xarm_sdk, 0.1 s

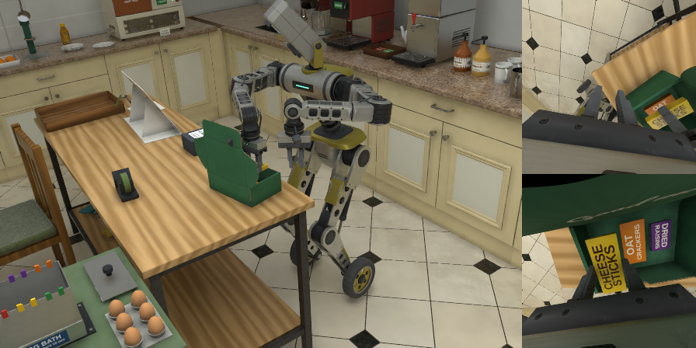R 499 108 918, 1 1 -100, 4 -100 -1, 44. L 440 273 962, 0 1 -100, 61 -80 0, 26. Base. Camera 1568 1429 1781, -57 -68 -46, -74 67 -8
right.set_servo_cartesian([499.2, 108.0, 918.5, -179.6, -0.3, 2.4])
right.set_gripper_position(342)
left.set_servo_cartesian([439.7, 272.7, 961.5, -179.8, -0.2, 37.3])
left.set_gripper_position(200)
base.move(0.0, 0.0, 0.0)

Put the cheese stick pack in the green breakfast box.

right.set_servo_cartesian([501.1, 107.4, 873.5, -179.6, -0.3, 2.4])
right.set_gripper_position(313)
